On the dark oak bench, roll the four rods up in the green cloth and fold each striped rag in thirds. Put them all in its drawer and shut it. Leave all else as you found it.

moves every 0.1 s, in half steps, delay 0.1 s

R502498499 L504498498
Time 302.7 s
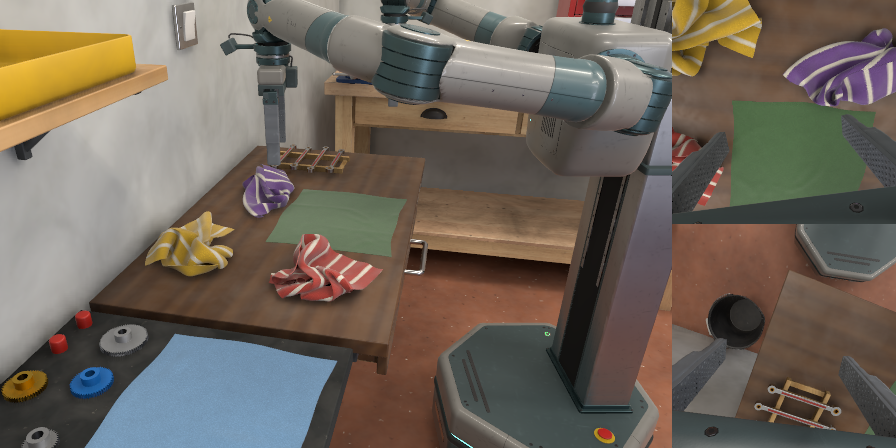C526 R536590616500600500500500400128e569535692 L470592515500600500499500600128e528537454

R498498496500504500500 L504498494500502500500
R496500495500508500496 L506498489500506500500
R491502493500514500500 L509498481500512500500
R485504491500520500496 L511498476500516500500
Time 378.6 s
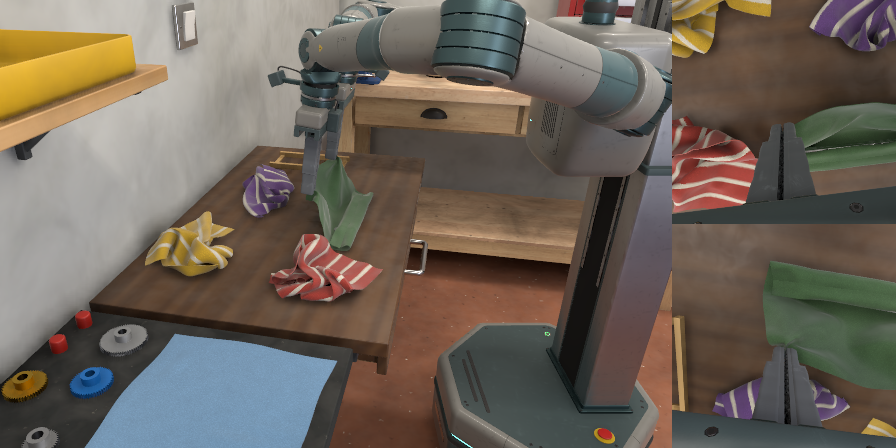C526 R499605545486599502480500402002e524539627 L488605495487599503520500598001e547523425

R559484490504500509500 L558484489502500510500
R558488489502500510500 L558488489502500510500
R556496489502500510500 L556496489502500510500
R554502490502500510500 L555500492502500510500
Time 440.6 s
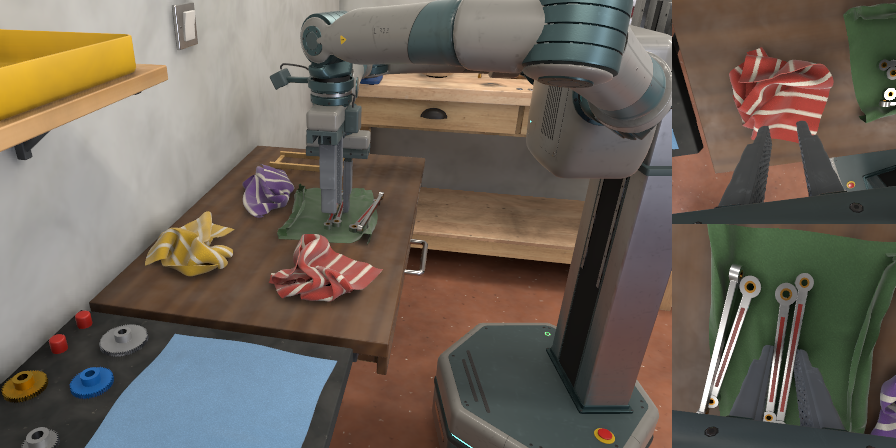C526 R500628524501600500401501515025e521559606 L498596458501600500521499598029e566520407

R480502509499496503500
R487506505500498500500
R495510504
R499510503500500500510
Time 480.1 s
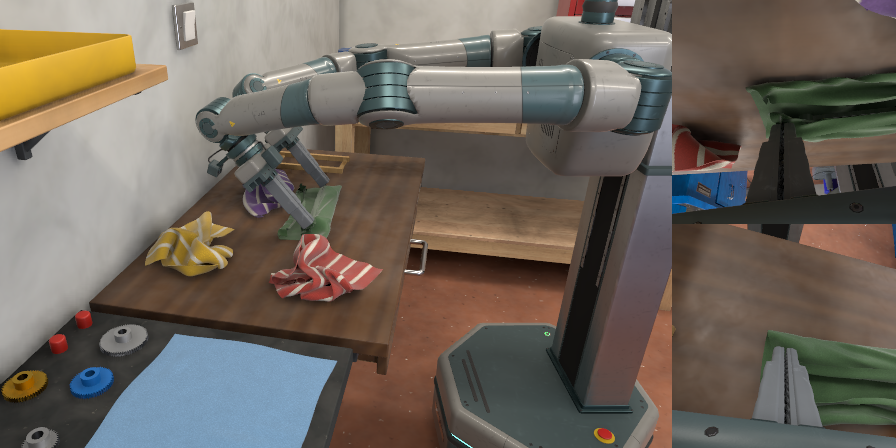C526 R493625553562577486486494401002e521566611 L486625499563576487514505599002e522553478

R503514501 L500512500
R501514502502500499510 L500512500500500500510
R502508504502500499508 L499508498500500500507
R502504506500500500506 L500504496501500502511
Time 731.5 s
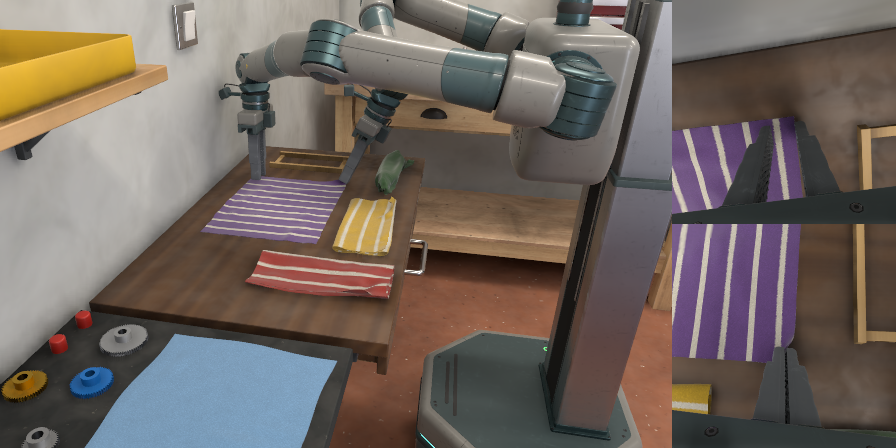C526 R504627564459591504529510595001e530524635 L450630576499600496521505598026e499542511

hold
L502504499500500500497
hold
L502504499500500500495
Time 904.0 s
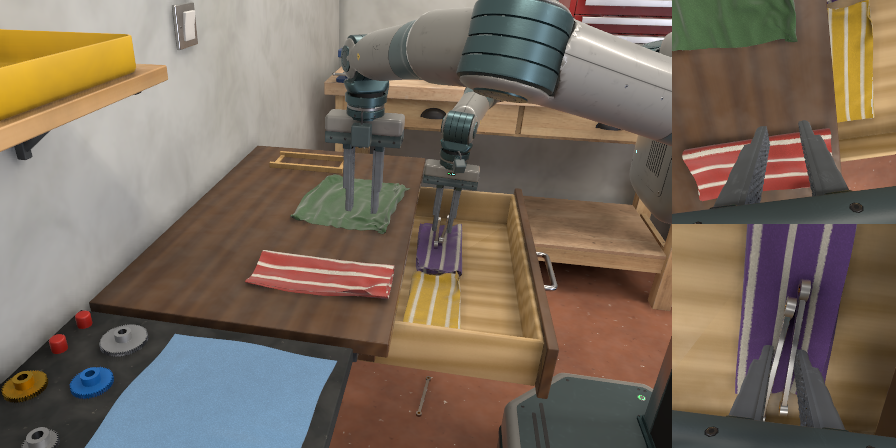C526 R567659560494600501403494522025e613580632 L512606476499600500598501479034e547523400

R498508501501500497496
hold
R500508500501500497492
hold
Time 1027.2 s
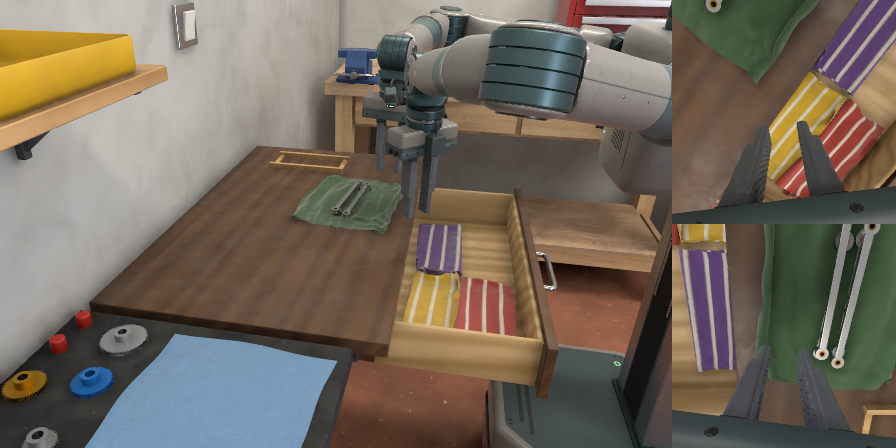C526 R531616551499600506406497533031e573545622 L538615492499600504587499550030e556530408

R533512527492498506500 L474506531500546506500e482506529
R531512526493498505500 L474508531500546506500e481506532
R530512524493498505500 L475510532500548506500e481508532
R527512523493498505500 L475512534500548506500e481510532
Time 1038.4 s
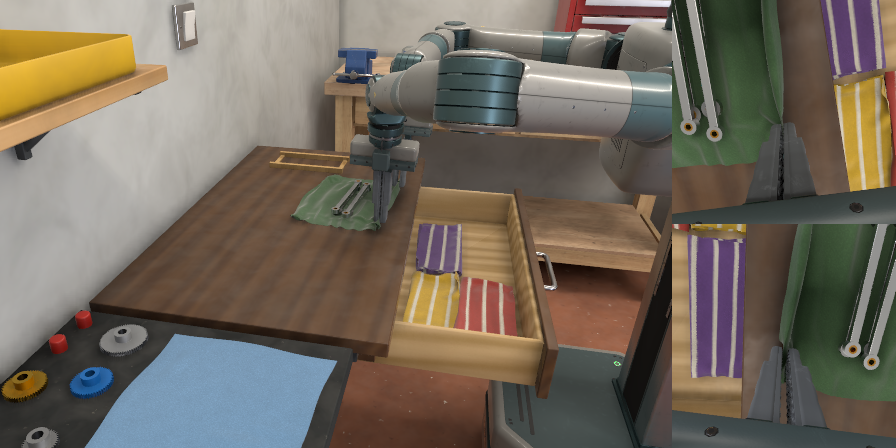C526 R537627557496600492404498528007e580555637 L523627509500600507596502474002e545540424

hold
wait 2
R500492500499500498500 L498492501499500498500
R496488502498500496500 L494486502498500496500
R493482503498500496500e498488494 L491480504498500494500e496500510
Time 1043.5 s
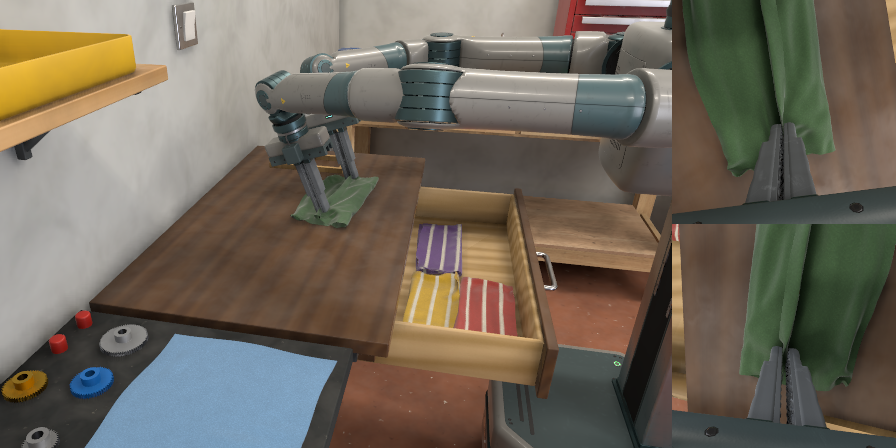C526 R510627567531594484411534529006e568559611 L493627519533594500589468468002e538551467

R496500502502500504508 L494500502502500504507
R493500503 L492500501500500504500
R492500501502500506500 L490500502500500506500
R490500502500500506500 L488500503500500506500
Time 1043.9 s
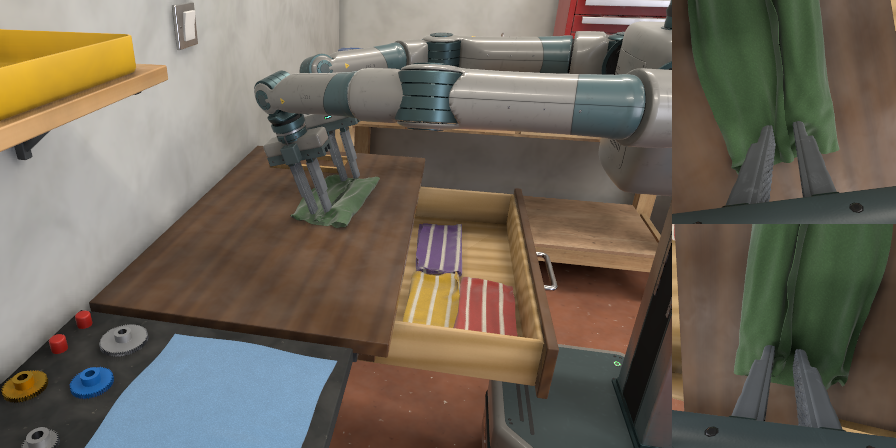C526 R509627567530594485410533529022e568559611 L492627520532595500590470468022e538552467

R488500503501500508500 L488500503500500506500
R487500505501500508500 L487500505501498508500
R485500506502500510500 L485500506501498508500
R483500507503500512500 L483500507504500509500
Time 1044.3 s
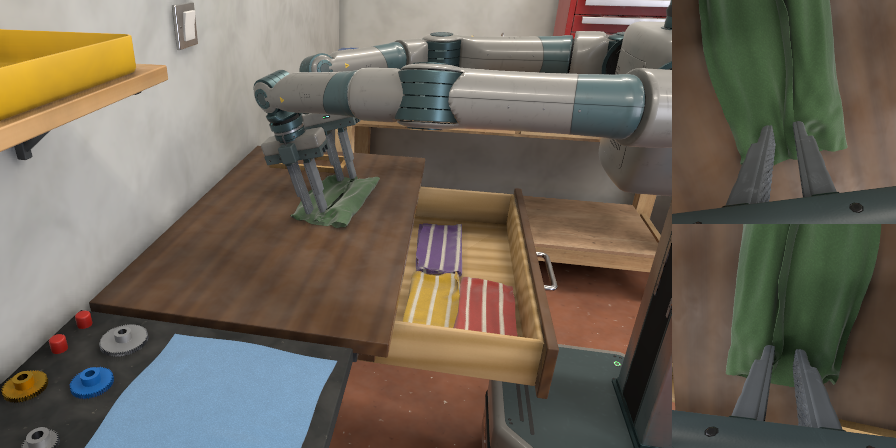C526 R506627567526595485409529530022e568558611 L489627520528596500591473468022e538552468

R483500507503500512500 L483500507504500509500
R483500507503500512500 L483500507502500510500
R483498505503500512500 L484498504503500512500
R483494505503500512500 L484494503503500512500
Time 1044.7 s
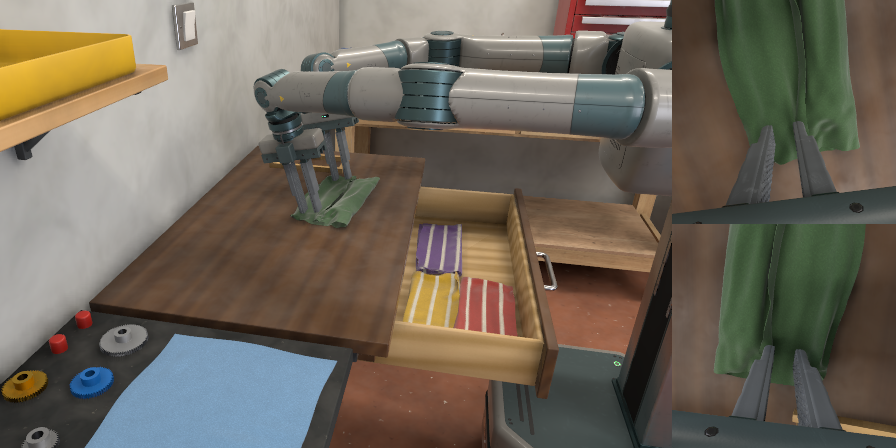C526 R503628568520597487407523530022e568558612 L486628521523597502592478468022e538552468

R482490503503502512500 L485490500503500512500
R482482503504502514500 L484484498504498514500
R481478501502500514500 L483478496504498514500
R483474501502500514500 L483472496504500514500
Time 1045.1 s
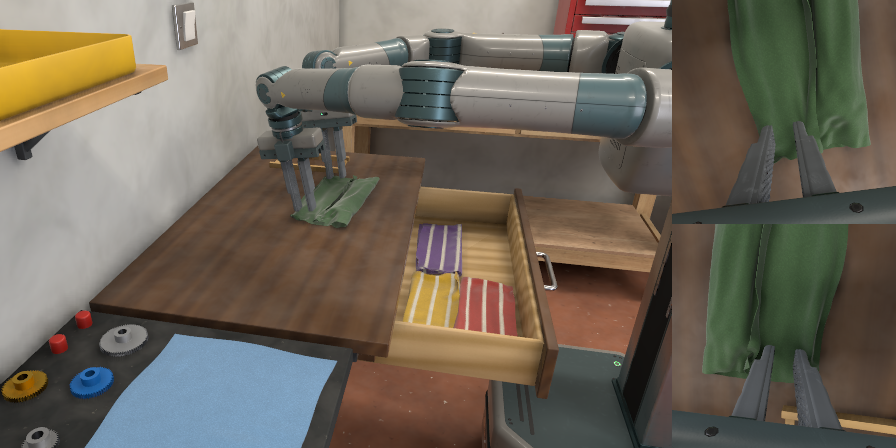C526 R499626569512599489406515531022e569556614 L482627522516599504594486468022e538549464

R483472501504500514504 L485470495504500514504
R486474502503500512500 L487474495503500512500
R489478500502500510500 L491480495502500510500e501482493
R494486500 L495486498e502488504
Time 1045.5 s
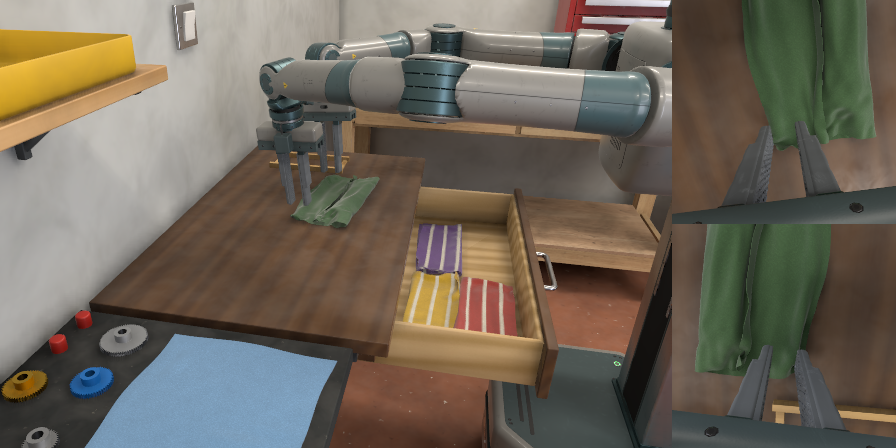C526 R497623569506599490405509531026e569553615 L480623521509599505595493468026e538547461

Le501494508
hold
hold
hold
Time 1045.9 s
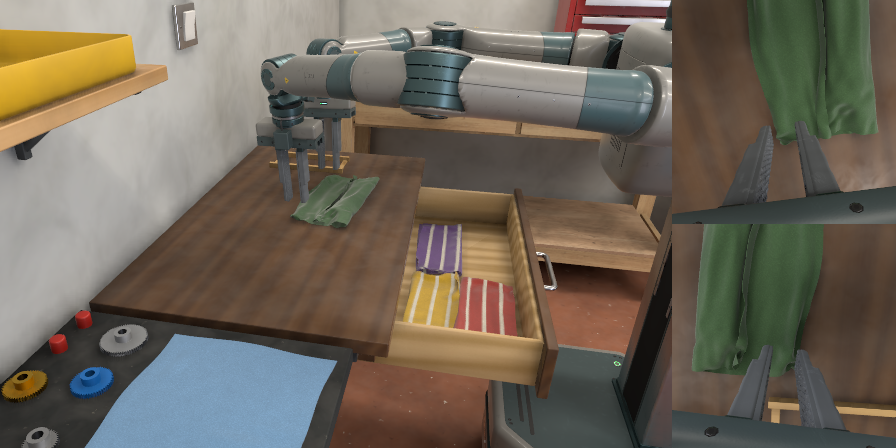C526 R495621569503599491405506531026e569553615 L479621521507600506595496468026e538544460

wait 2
R502504499 L503506501498498501500
R499514498503500501500 L503514503498496501500
R495524498504500500500 L502526506496494502500
R493532499504498500500 L503532507494494502500
R490536498504498500500 L504536509494492502500
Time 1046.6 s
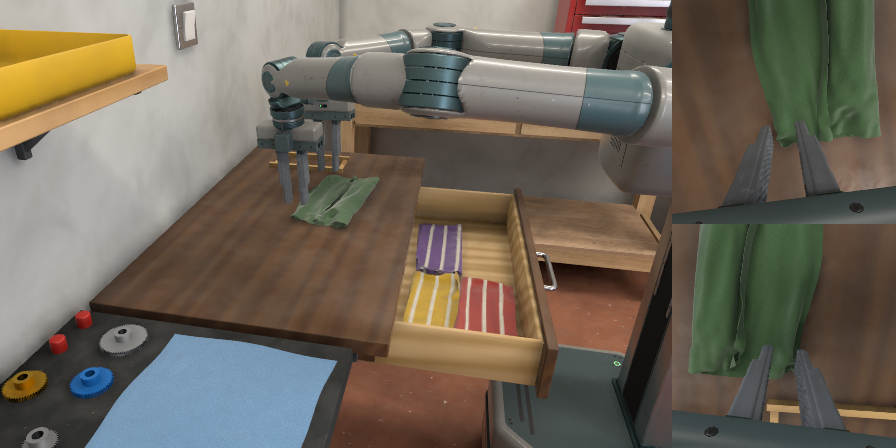C526 R495624569503600492405506531026e568554613 L479624521506600505595496470026e538546462

R491534499504498500497 L504534509494492502500
R493528499 L503528507496494502500
R496522500 L502522504496496502500
R499512498503500501500
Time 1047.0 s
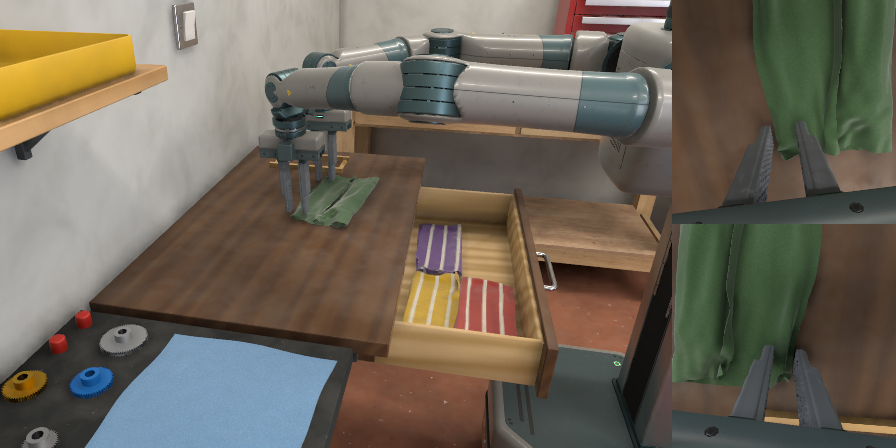C526 R493630569504600494405505530023e567557610 L479630523505600502597496474026e538549464

L503504501498498501496
R504502498 L504502500
R504502498500500500490 L506502500500500500495
R506502498 L509500501
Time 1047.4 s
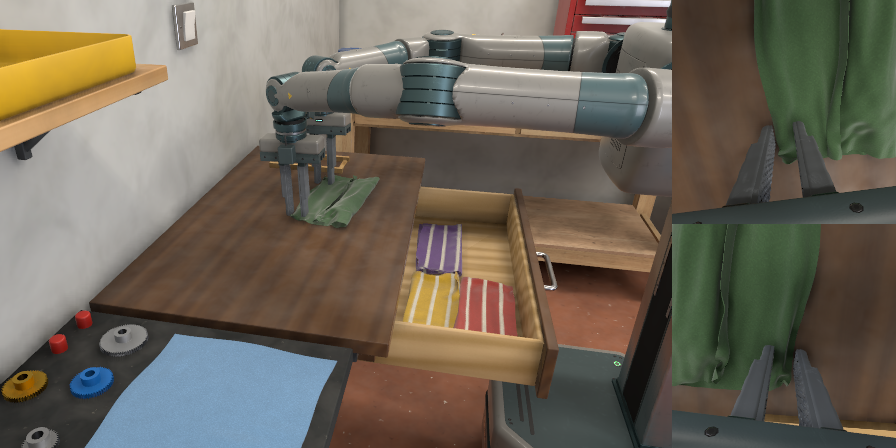C526 R493631569503600495405504530022e567557610 L479631523505600501597496475017e538549465

R508500499 L511500500502500499496
R510500498 L513500499
hold
L510500498
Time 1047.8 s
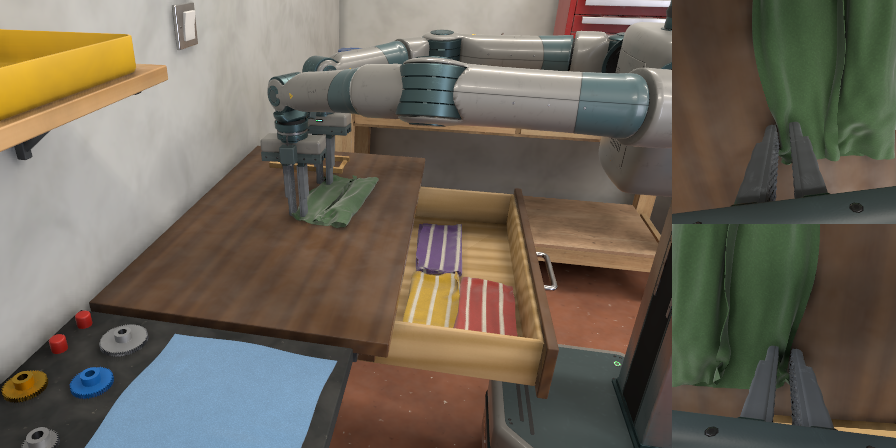C526 R493631569503600495405504530014e567557610 L479631523504600502597496475013e538549463

hold
hold
hold
hold
hold
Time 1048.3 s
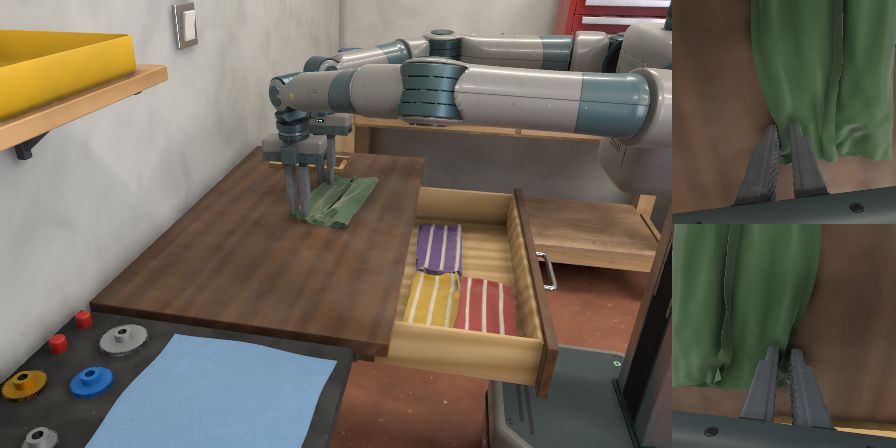C526 R493631569503600495405504530014e568557611 L480631523505600502597496475013e538549463

hold
R506500500500500500496 L506500498500500500496
R508500499500500500493 L506500500500500500493
R508500499 L508500499
R507502501500500500495 L508500499
R508502499 L508500499
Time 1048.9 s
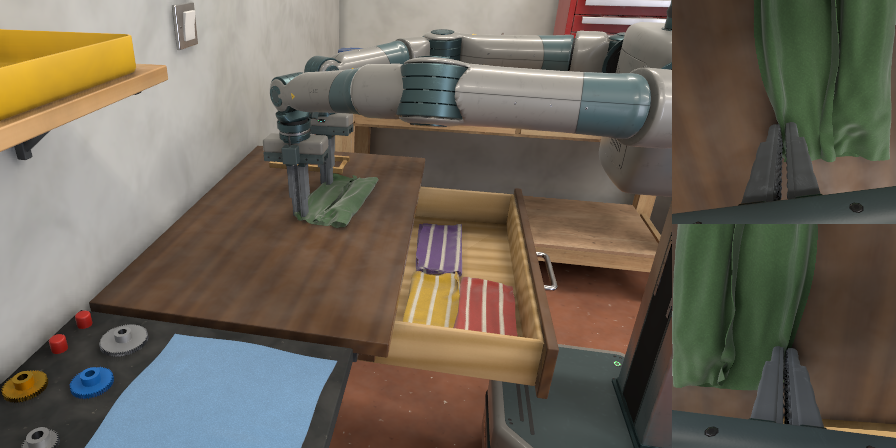C526 R494631568503600495405504530003e568557611 L481631523505600502597496475006e538549462

hold
R506502500
L504500498
hold
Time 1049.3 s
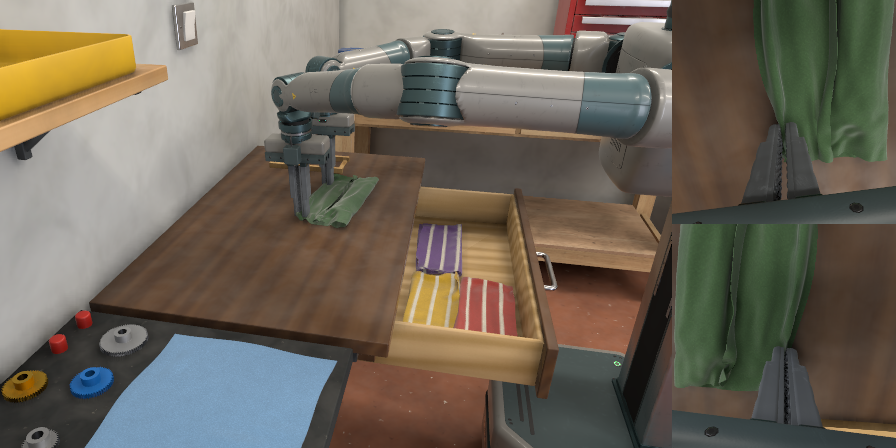C526 R495631568503600495405504530002e568557612 L481631522505600502597496475006e538548461

R504500500
R504496500498500501500 L504496500
R504490500 L506490500
R504482500497500503500 L506482500503500501500
R506474500497500503500 L508474499503500503500
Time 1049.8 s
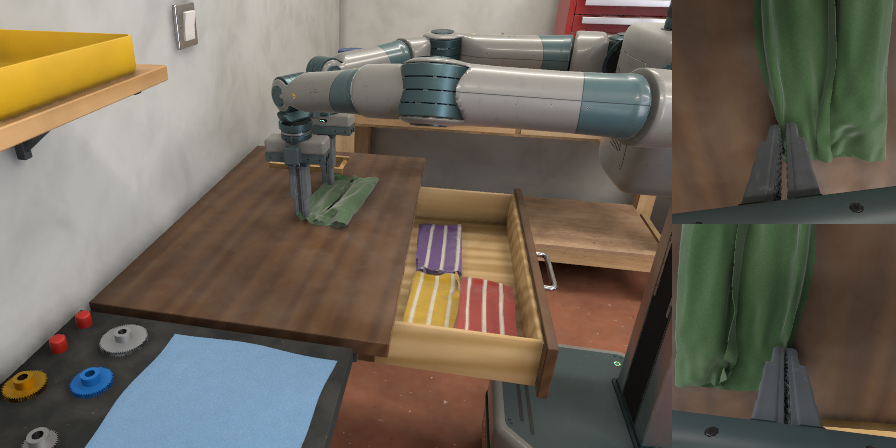C526 R495631568503600495405504530002e568557613 L482631522505600502597496475006e538548461

R506472500497500503500 L508472499506500504500
R506474500497500503500 L506474500
L504482498
hold
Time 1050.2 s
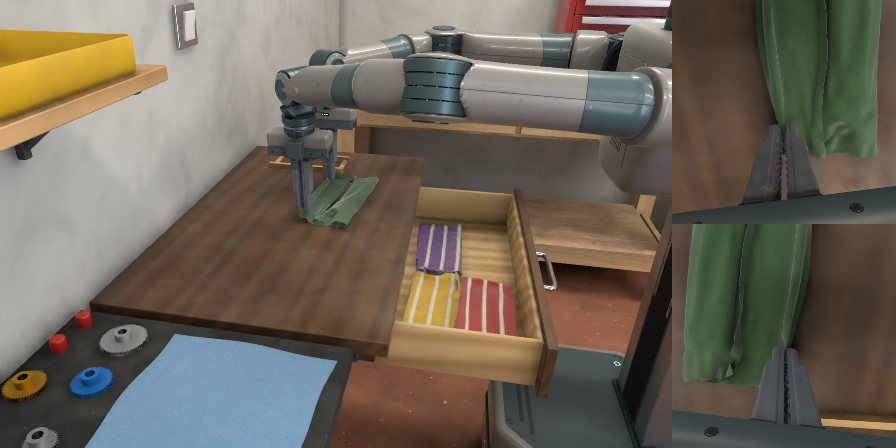C526 R496627568501600493405503530002e569555615 L482627522503600504597498475006e538546457

hold
hold
hold
hold
R512484497502500504500 L508488499502500504500
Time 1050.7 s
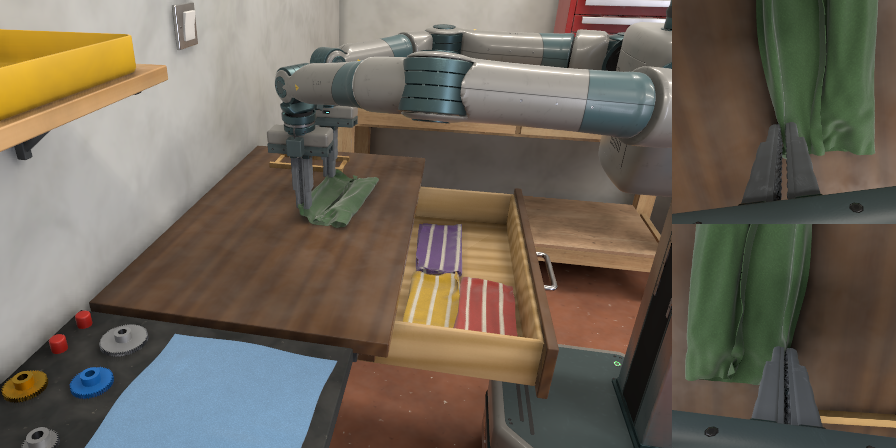C526 R496626568500600493405502530002e569555616 L482626522503600505597498475006e538545457

R521472493501500508500 L516478496500500506500e505480481
R530460489502500510500 L523470493502500510500e506470467
R536456487503500512500 L529466492503500512500
R538460486503500512500 L529466492504500514500
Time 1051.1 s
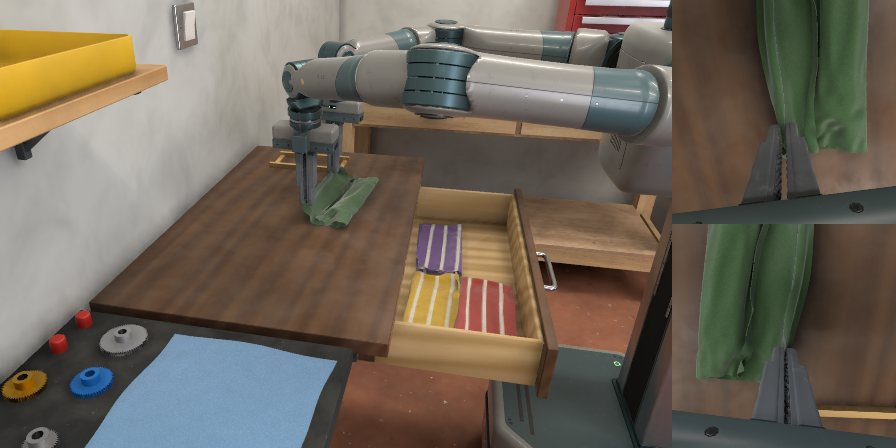C526 R499622567496600494405498530002e571552620 L485623521499600506597502475006e539542453

R536466487501502513500 L528472490504502514500
R536472487502502514500 L528474490502504514500
R537474489502504514500 L531476491502506514500
R538478488503502516500 L533478491503506516500
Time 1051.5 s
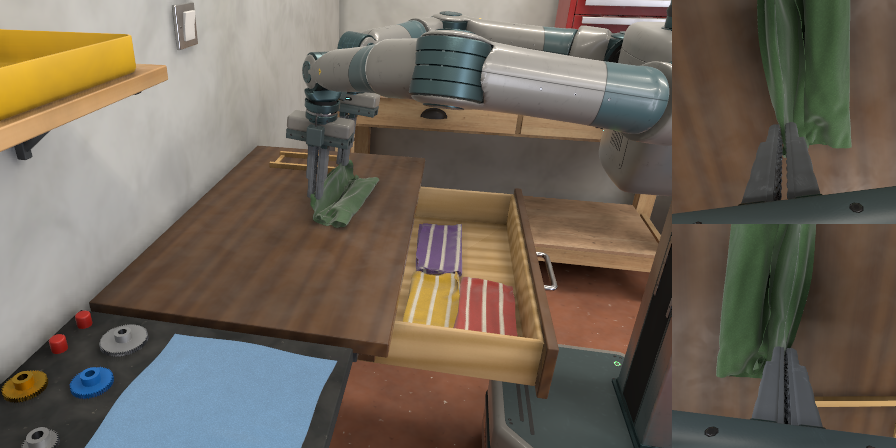C526 R505616564487599496406488531002e575547627 L490618520490599507596512474006e541536443

R538484488503502516500e514480522 L535484490504506516500
R542492487503502516500 L535492490505504517500
R547498487503502518500 L536498487503502518500e513486460
R546502485504502520500 L538502488504500520500e513486464
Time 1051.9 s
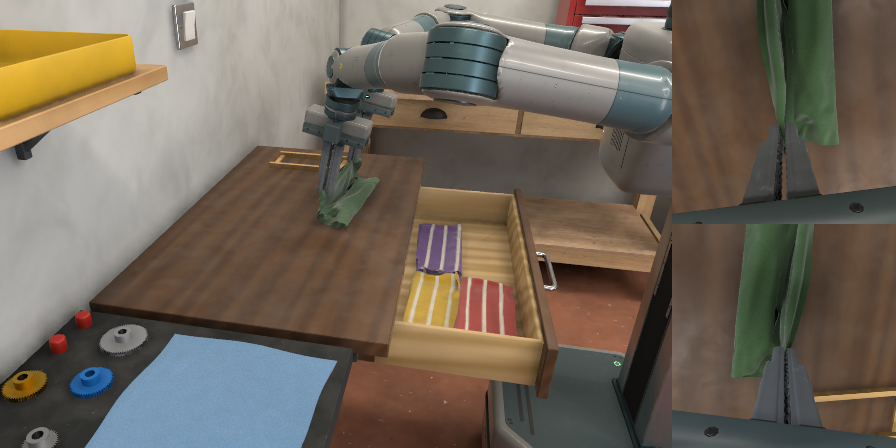C526 R511614562477597498408478532002e578544632 L495616518480597510593522471005e543533435

R547508487506500519500 L538504488504500520500
R540512487506500519500 L537508489506502519500
R536516487507502521500 L532514489507502521500
R530522489509504520500 L527516491509504520500
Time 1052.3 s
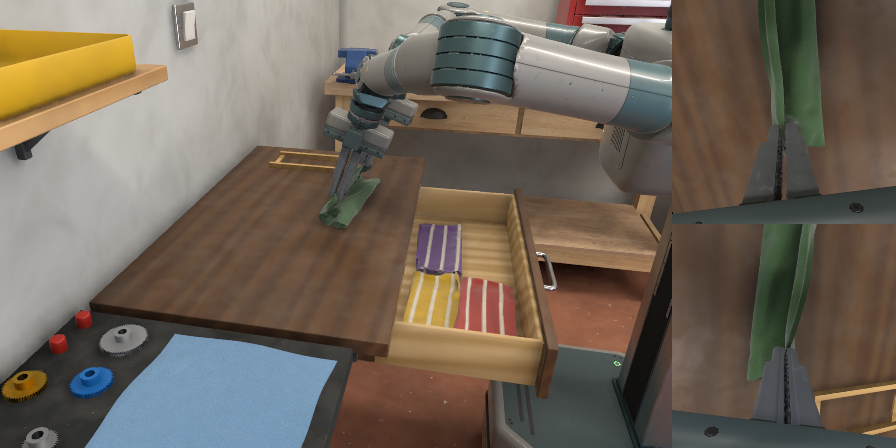C526 R517615561467594501411468531002e579543634 L500617516470595512590533472005e545531430

R527526491510504520500 L525518492510504520500
R523524493510504518500 L521518493510504518500
R519522494509502516500 L517516495509504516495
R514514496
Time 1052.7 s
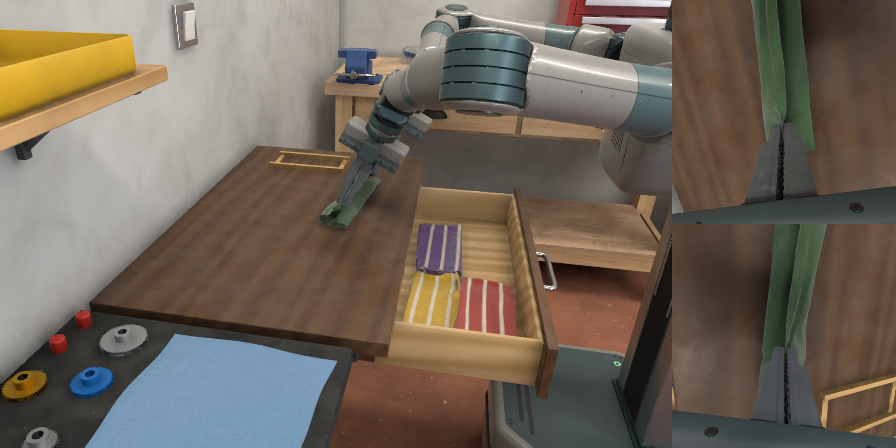C526 R522620559456589507416456531002e578545633 L504621515458589518585545472002e547535423

hold
R504502500501502502500
hold
hold
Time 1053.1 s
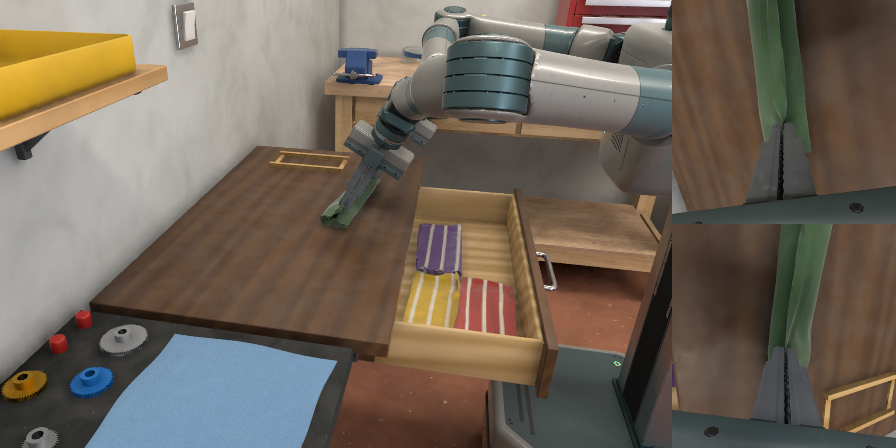C526 R522621559454588509417454531002e578546633 L504622515457588520584547472002e547535422

hold
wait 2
R503498501503500507500 L506498498501500508500
R506500500505500513500 L507500497504500516500
R511502500509500520500 L510502494509500522500
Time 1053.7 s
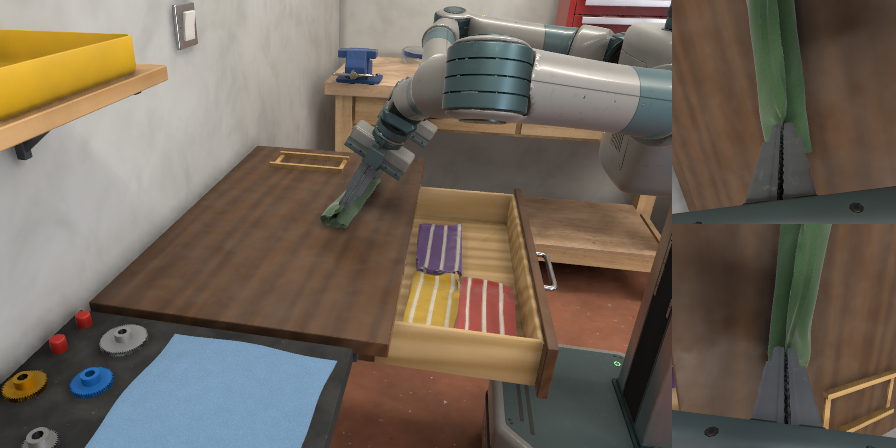C526 R523622559451587510419451531002e577546632 L505622514454586520582550472002e548536421

R513502499511502526500 L510502494511500526500
R513504499511502530500 L512502493512500528500e505534476
R512504497511502530500 L513500495511500530500
R513504499509500531500 L513502495511500530500
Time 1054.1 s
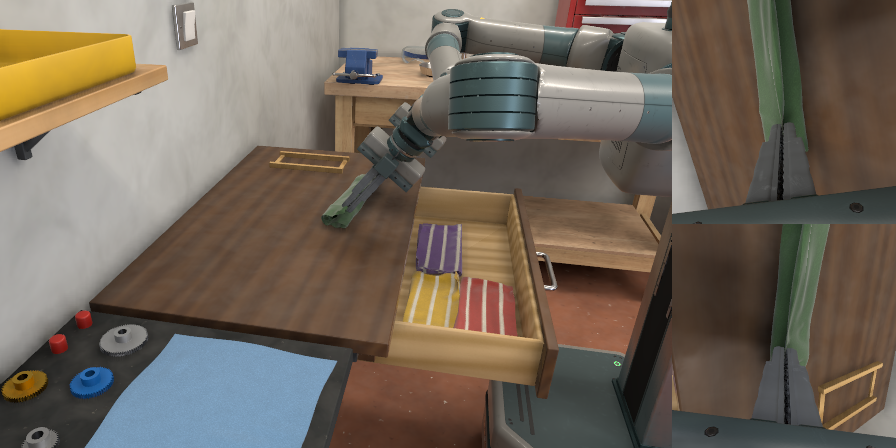C526 R524622558438577515428437528002e576548629 L506622513441577525573564476002e549541416

R513504499508500529500 L513504495510498528500
R514506498507500527500 L513504495510498528500
R512506497507500527500 L511504495509498527500
R513506499506500524500 L511504495508498525500
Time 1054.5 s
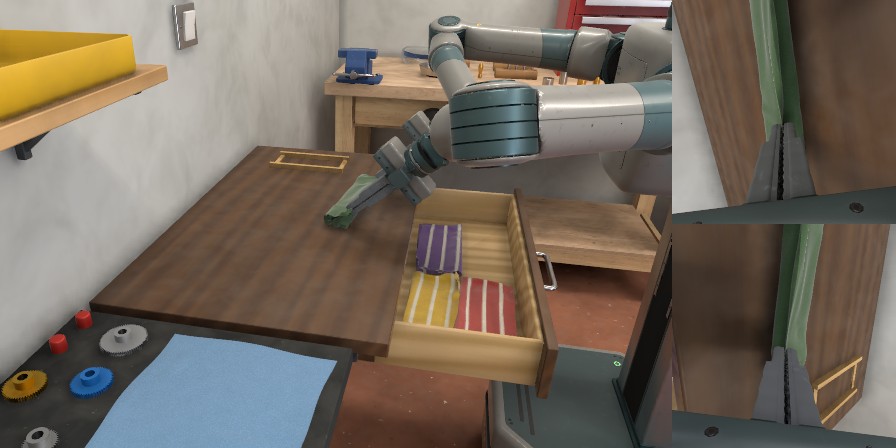C526 R526623558427566518439425525002e574553626 L508623512430565529562576480002e549550414

R509504501504500520500 L509502496506498519500
L507500497504500514500
R505500502
R503500503501502502500e498498494
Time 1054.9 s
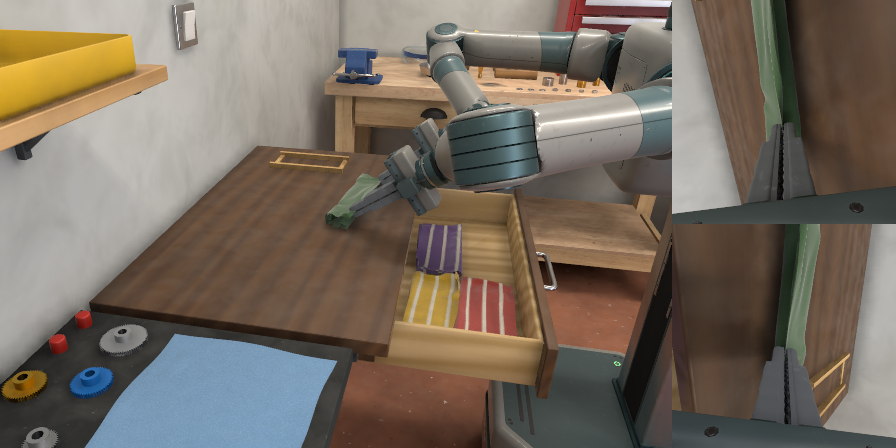C526 R527624558421559518445420523002e573556624 L509624512424558531555582482002e549555413

hold
R503498501
hold
hold
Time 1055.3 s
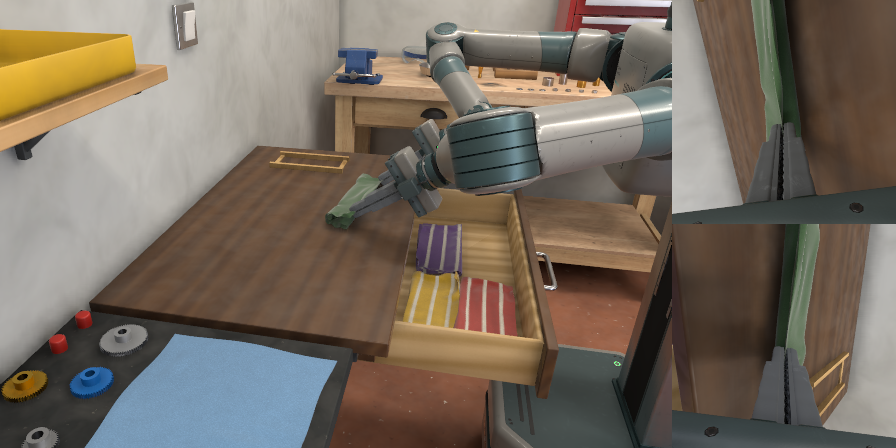C526 R527624558421559519446419524002e573555624 L509624512424557531555582483002e549555412

R502500504 L502500499499498498500
R502504504 L503504501
R501508502501500497500 L504508500498500496500
R501512502500500496500 L504512500498500496500
R501512502500500494500 L504512500498500494500
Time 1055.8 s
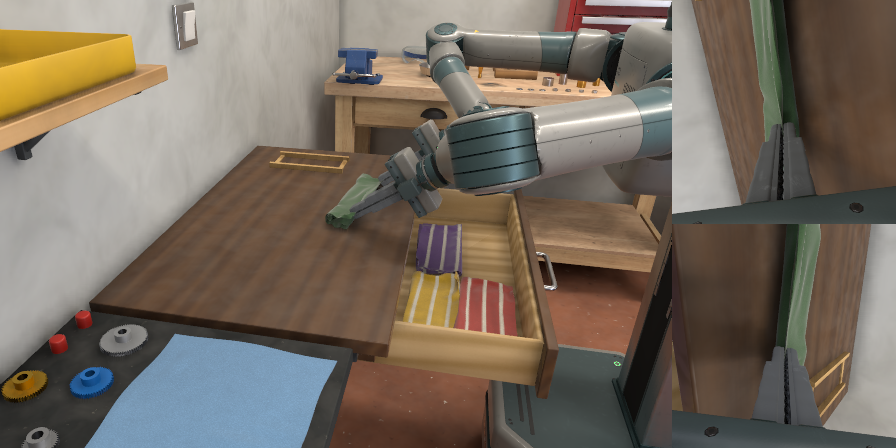C526 R527625558422559519445420523002e572556623 L509625512425558531556581482002e549556413

R501512502 L504510500
L504506500
hold
hold
